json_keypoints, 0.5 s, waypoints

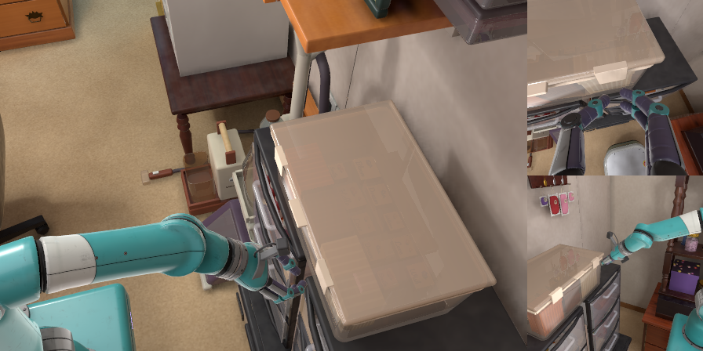R 488 3 175, 74 -13 -66, -18 -98 0, 12, tips 0 -14 122, 10 13 123, -10 13 123. Camera 345 -304 946, 16 55 -82, 96 -27 1
{"arm": {"points": [399.8, 19.0, 254.6, 490.9, 18.9, 174.8, 485.3, -12.5, 174.8], "thumb": [0.0, -13.7, 122.3], "index": [9.7, 12.5, 122.8], "middle": [-9.7, 12.6, 123.1]}}

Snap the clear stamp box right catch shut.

{"arm": {"points": [349.3, 19.8, 311.9, 447.8, 63.3, 231.8, 426.6, -55.3, 231.9], "thumb": [0.0, -60.0, 122.8], "index": [9.7, 58.1, 123.4], "middle": [-9.7, 57.8, 123.7]}}
